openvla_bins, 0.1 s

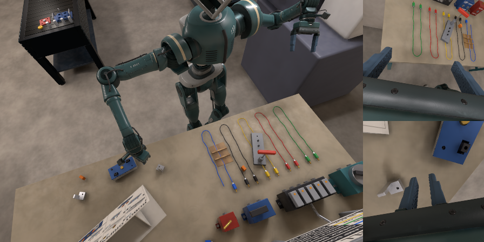R -202 202 996, 4 55 84, -85 -43 31, 21. L 599 -354 965, -1 97 23, -98 3 -20, 110. Base. Camera 1025, -7 -49 -87

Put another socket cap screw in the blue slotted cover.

148 124 129 125 127 130 48 128 128 128 128 128 128 255 128 128 128
